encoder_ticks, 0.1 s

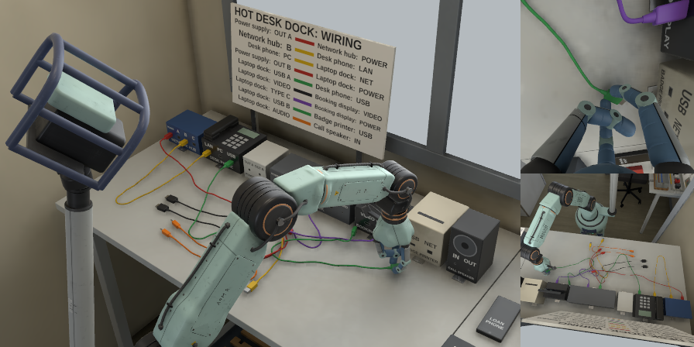R joints 17 26 71 4 69 25, 568 -161 31, 1 -2 -100, 73 -68 2, 22, tips 0 28 102, 13 5 147, -14 5 148. Torso joints 41. Base. Camera -501 -759 1179, 59 56 -58, 65 -76 -7
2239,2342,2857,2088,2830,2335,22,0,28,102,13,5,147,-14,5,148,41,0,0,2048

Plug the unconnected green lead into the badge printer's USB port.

2240,2338,2856,2093,2829,2281,7,0,28,102,-8,4,137,8,2,138,41,0,0,2048
